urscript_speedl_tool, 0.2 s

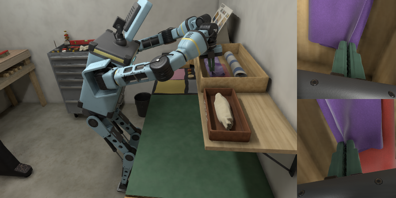R 311 453 1022, 15 99 -3, 97 -15 -17, 3. L 344 456 1270, 16 99 -2, -97 16 18, 2. Base. Camera 833, -4 52 86, 100 8 0

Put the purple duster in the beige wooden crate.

speedl(in_tool([0.000, -0.005, 0.007, 0.05, 0.00, 0.00]), a=5) # right
rq_move(213) # right
speedl(in_tool([-0.002, 0.005, 0.003, -0.05, 0.00, 0.00]), a=5) # left
rq_move(215) # left
set_base([0.000, 0.000, 0.00])
